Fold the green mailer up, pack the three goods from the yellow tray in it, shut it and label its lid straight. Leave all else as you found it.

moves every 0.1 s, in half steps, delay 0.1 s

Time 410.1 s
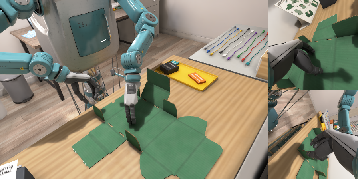C537 R444617392529591471572500570024t515527625i521566625m504566625e347552377 L486634383500600499502501600068t514496625i521413626m504413625e510572474

Lt501497500i500499499m500499500
R502502496 Lt501492500i500503500m500501500
Lt501486500i500507500m500504500
R504508494t500501500i500499500m500499500 Lt501489500i500506500m500502500
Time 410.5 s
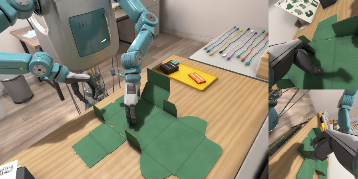C537 R444617392529591471572500570024t515527625i521566625m504566625e347552377 L486634382500600499502501600068t514496624i521413626m504414625e510572474

R507520490 Lt501491500i500504500m500501500
R509532489t500503500 Lt501494500i500503500
R511534489t500507498i500497499m500498499 Lt501495500i500501500m500499500
R511534489t500501500i500499500m500499500 Lt501496500
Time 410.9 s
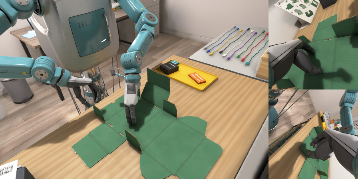C537 R446622390529591471572500570020t515530624i521565625m504565625e349555377 L486634382500600499502501600067t514495624i521414626m504414625e509572474

R511534489t500504499i500497500m500498500
R509528491t500499501i500500501 Lt501497500i501500500
Rt500503500i500496500m500496500 Lm500498500
R500506498i500495500m500495500 Lt501498500
